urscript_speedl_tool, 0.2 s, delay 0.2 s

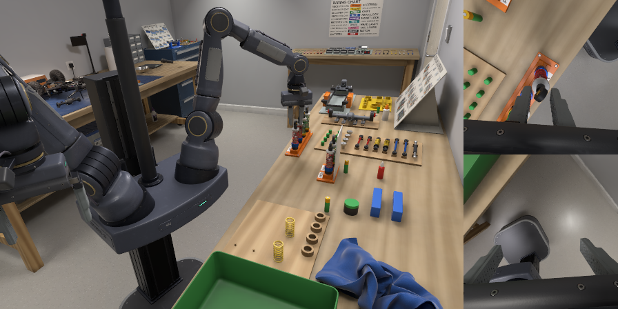R -345 334 427, 1 100 0, -92 1 -40, 110. L 221 450 1132, 0 100 0, -100 0 -2, 27. Base. Camera 589, -3 45 89, 100 7 0

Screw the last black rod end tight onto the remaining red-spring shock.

speedl(in_tool([0.000, 0.000, 0.000, 0.00, 0.00, 0.00]), a=5) # right
rq_move(0) # right
speedl(in_tool([0.002, 0.002, 0.002, -0.01, -0.02, -1.96]), a=5) # left
rq_move(193) # left
set_base([0.000, 0.000, 0.00])
